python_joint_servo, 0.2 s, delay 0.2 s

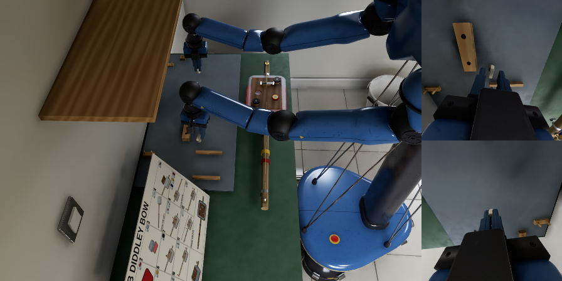R joints 12 61 42 0 -103 -103, 721 -347 72, 0 0 -100, 100 3 0, 7. L joints -19 59 45 0 -104 -83, 688 2 57, -1 0 -100, -98 21 1, 28. Torso joints 576. Base. Camera 493 830 1142, 11 -59 -80, -99 -8 -8
right.servo_j([0.203, 1.072, 0.732, 0.002, -1.803, -1.804])
right.gripper.move(0.007)
left.servo_j([-0.338, 1.023, 0.784, 0.002, -1.817, -1.442])
left.gripper.move(0.028)
torso.move(0.576)
base.move(0.000, 0.000, 0.000)

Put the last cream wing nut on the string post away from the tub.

right.servo_j([0.203, 1.072, 0.730, 0.002, -1.802, -1.804])
right.gripper.move(0.000)
left.servo_j([-0.337, 1.015, 0.746, 0.003, -1.768, -1.443])
left.gripper.move(0.025)
